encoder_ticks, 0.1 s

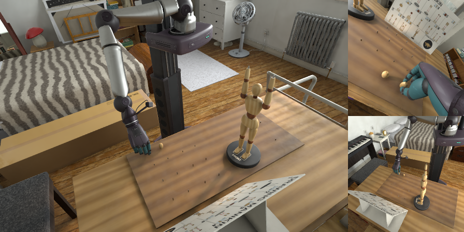R joints 112 89 41 81 -15 14 -73, 237 -477 34, 3 6 -100, 93 -36 1, 4, tips 15 33 125, 16 60 126, 7 44 74, -10 40 66, -21 39 60. Torso joints 880. Base. Camera 764 -793 721, -55 53 -64, 74 67 -8
3319,3063,2513,2970,1880,2204,1217,4,15,33,125,16,60,126,7,44,74,-10,40,66,-21,39,60,880,0,0,2048

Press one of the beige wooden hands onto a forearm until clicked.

3319,3064,2513,2970,1880,2203,1217,0,16,41,122,16,53,123,7,44,72,-10,40,64,-21,39,58,880,0,0,2048
